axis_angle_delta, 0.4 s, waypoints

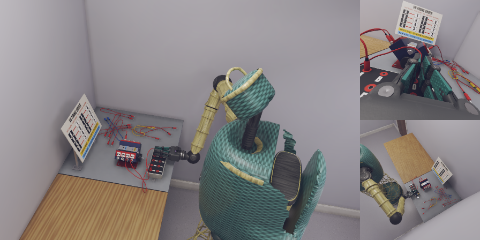R 562 -365 88, 98 21 0, 21 -98 -1, 9. Base. Camera 56 934 1534, 21 -73 -65, -94 -34 8

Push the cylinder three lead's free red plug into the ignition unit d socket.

position: 0.2 0.0 -0.8; rotation: -0.82 -0.57 0.02 0.8; gripper: 0.0
base: 0.0 0.0 0.0
